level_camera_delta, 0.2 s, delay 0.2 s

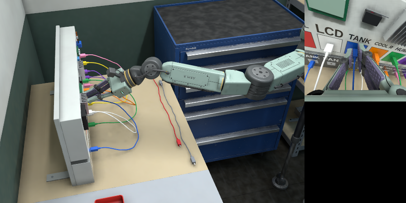R -239 731 955, -90 43 -7, -21 -29 93, 12. Base. Camera 914, -2 62 78, 100 3 0

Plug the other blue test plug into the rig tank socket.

R501501501500500500511 B500500500
